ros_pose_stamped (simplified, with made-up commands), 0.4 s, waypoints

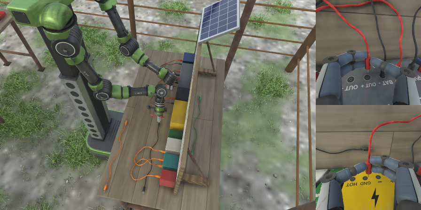R 496 -145 943, -1 10 -100, -11 99 10, 6, tips 0 -12 127, 12 11 130, -12 12 131. L 519 167 902, -1 16 -99, 5 99 16, 6, tips 0 11 127, 12 -11 131, -12 -12 130. Base. Camera 648 -910 2248, -12 55 -83, 98 22 0
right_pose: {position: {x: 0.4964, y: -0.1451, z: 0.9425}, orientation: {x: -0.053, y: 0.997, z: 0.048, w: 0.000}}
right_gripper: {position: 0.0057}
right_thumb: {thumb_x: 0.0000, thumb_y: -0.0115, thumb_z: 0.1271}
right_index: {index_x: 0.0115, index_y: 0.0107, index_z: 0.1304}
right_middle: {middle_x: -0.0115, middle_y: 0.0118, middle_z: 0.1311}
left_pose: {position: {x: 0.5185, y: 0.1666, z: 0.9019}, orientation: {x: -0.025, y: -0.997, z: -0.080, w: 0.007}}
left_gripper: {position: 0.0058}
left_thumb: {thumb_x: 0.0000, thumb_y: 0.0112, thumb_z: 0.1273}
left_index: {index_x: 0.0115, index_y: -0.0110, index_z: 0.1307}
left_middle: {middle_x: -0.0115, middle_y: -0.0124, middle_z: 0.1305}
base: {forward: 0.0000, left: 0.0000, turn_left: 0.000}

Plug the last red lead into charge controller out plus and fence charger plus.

right_pose: {position: {x: 0.4965, y: -0.1451, z: 0.9425}, orientation: {x: -0.053, y: 0.997, z: 0.048, w: 0.000}}
right_gripper: {position: 0.0000}
right_thumb: {thumb_x: 0.0000, thumb_y: -0.0043, thumb_z: 0.1236}
right_index: {index_x: 0.0115, index_y: 0.0028, index_z: 0.1259}
right_middle: {middle_x: -0.0115, middle_y: 0.0037, middle_z: 0.1269}
left_pose: {position: {x: 0.5362, y: 0.1665, z: 0.9015}, orientation: {x: -0.029, y: -0.996, z: -0.080, w: 0.008}}
left_gripper: {position: 0.0000}
left_thumb: {thumb_x: 0.0000, thumb_y: 0.0041, thumb_z: 0.1238}
left_index: {index_x: 0.0115, index_y: -0.0039, index_z: 0.1271}
left_middle: {middle_x: -0.0115, middle_y: -0.0054, middle_z: 0.1265}
base: {forward: -0.0001, left: -0.0001, turn_left: 0.000}
